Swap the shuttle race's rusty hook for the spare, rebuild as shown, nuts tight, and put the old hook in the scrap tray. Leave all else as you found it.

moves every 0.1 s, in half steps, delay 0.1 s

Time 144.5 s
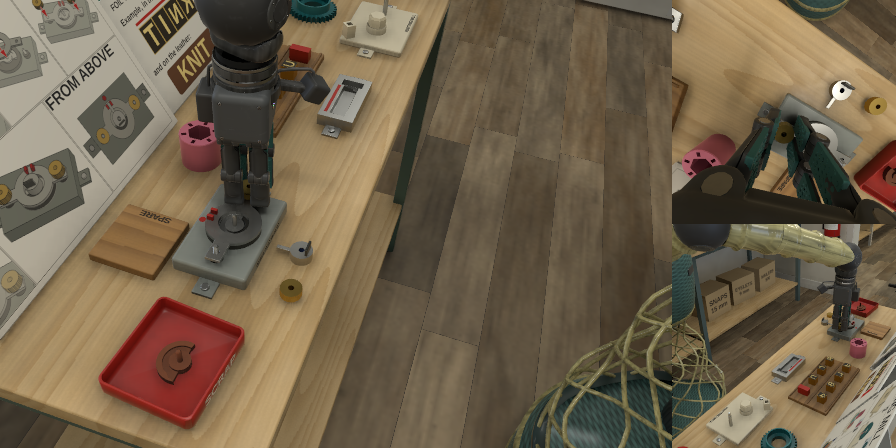C547 R483627384500600500475500403021e549524473

R502498497502604501500
R502498497502606501500e506468478
R502498497502606501500
R502498497500606500500
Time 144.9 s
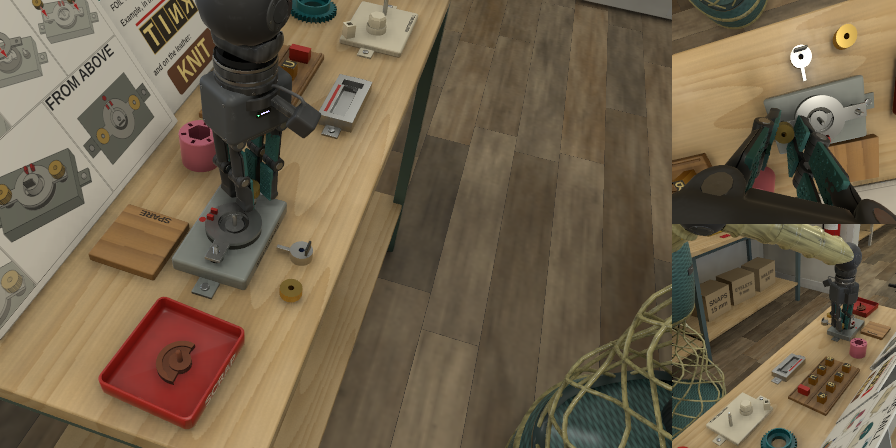C547 R483627384500600500413500450021e550517468

R502498497500606500500e508462469
R502498497502608501500
R502498497502610501500e509460460
R502498497500612500500
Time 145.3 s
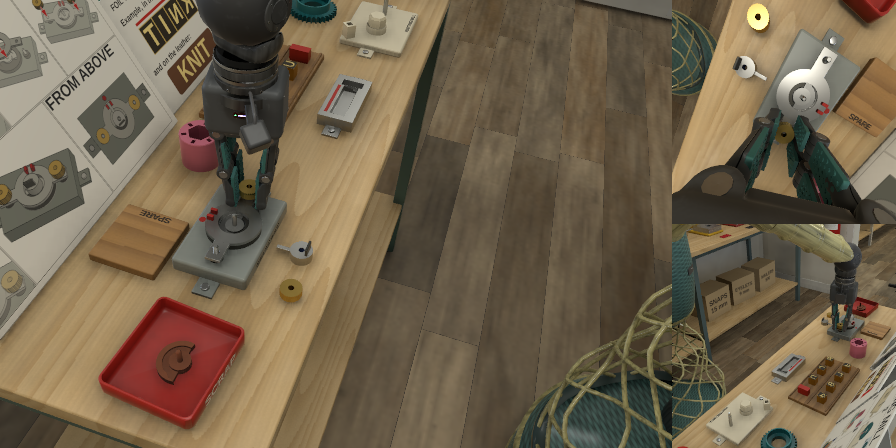C547 R483627384500600500402500518021e552510463

R501498498500610500500
R501498498503608500500e513456445
R502498497503610500500
R502498497502610501500
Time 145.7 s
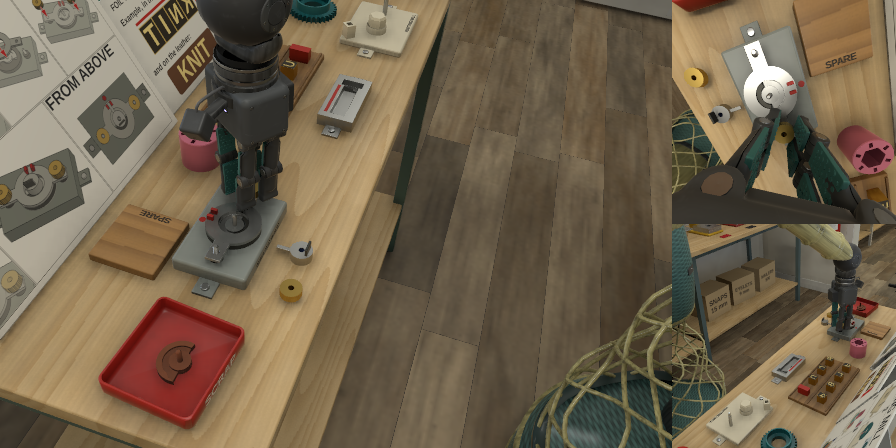C547 R483627384500600500448500586021e554501453

R502498497502610501500e515460435
R501498498503608500500
R501498498503610500500
R501498498502610501500e519466420
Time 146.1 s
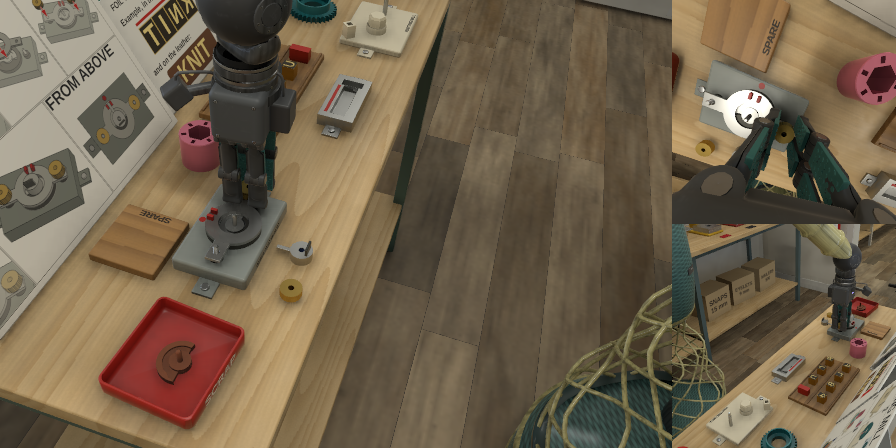C547 R483627384500600500529500596021e557493439

R502498497503608500500
R501496498503608500500
R501496498503608500500e518480417
R501496498503608500500
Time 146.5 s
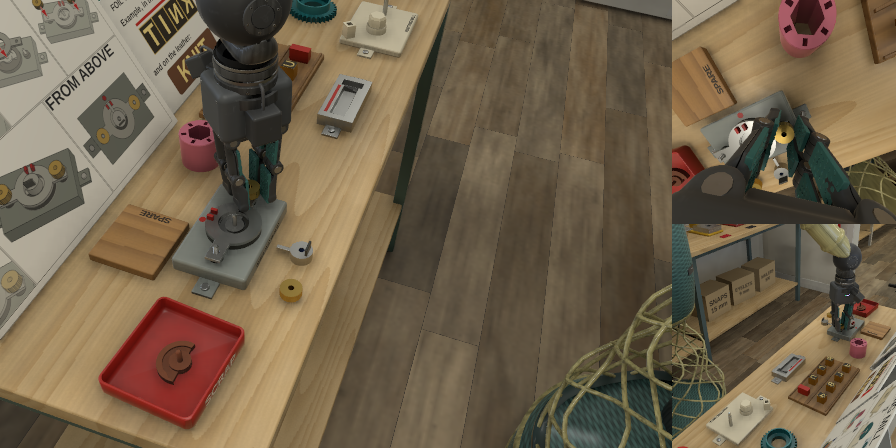C547 R483627384500600499591500542021e561486422

R501496498502580501500
R501496498502536501500
hold
hold
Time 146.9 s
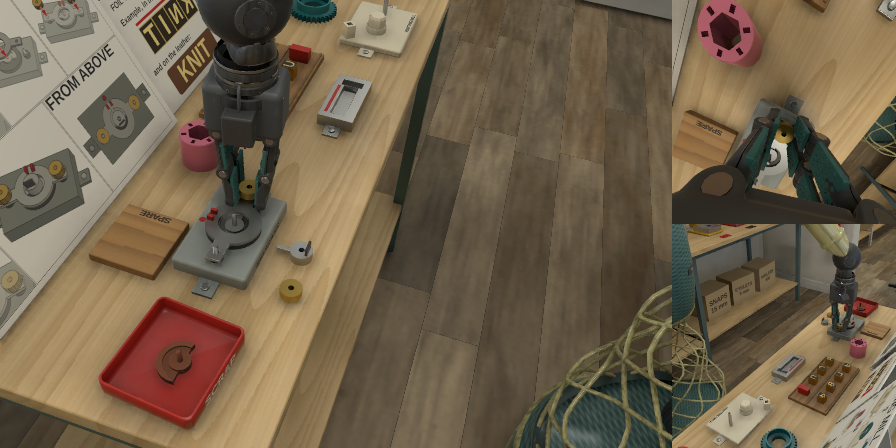C547 R483627384500600500599500488021e564484409

hold
R501496498500510500500
R501496498500544500500e506498472
R501496498500574500500
